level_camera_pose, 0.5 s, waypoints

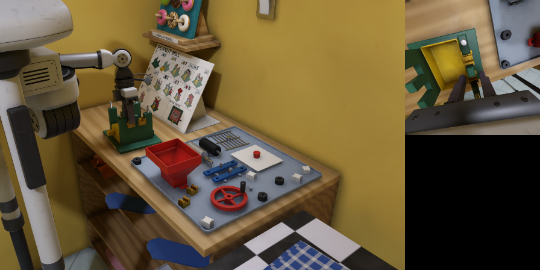R -263 581 1261, 8 99 -12, 51 -14 -85, 32. Base. Camera 693, 0 46 89, 100 -1 0
R434645565508599488551486415032 B500500500

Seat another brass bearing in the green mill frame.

R436632563508599489552487416032
